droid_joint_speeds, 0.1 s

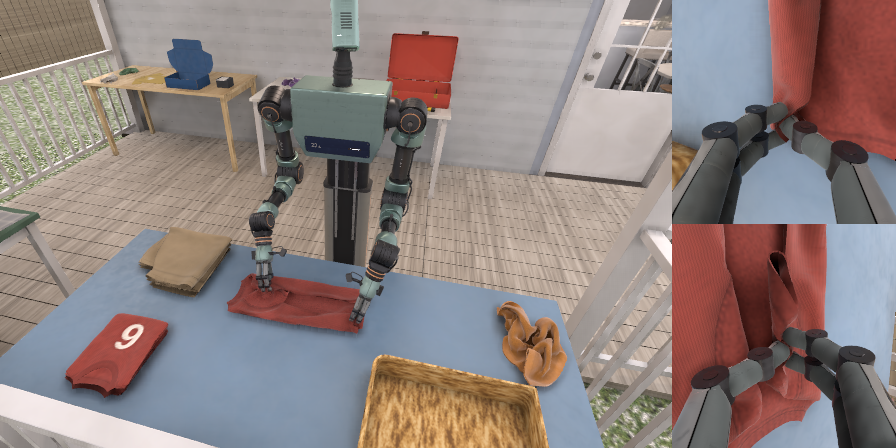R joints -21 -1 110 18 -51 -13, 446 -174 827, 62 25 -74, 77 0 64, 0, tips 0 -4 141, 12 7 145, -12 6 145. L joints -3 -4 99 12 -71 -6, 502 155 827, 43 -26 -86, -90 -1 -44, 0, tips 0 4 146, 12 -5 148, -12 -3 146. Torso joints 797. Base. Camera 1258 255 1761, -79 -18 -59, -23 97 1

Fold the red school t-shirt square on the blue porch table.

[-0.02, 0.00, -0.01, 0.01, 0.03, -0.01, 1.00, 0.000, 0.000, 0.000, 0.000, 0.000, 0.000, 0.000, 0.000, 0.000, -0.36, 0.05, 0.10, 0.24, 0.52, -0.27, 1.00, 0.000, 0.000, 0.000, 0.000, 0.000, 0.000, 0.000, 0.000, 0.000, 0.000, 0.000, 0.000, 0.00]
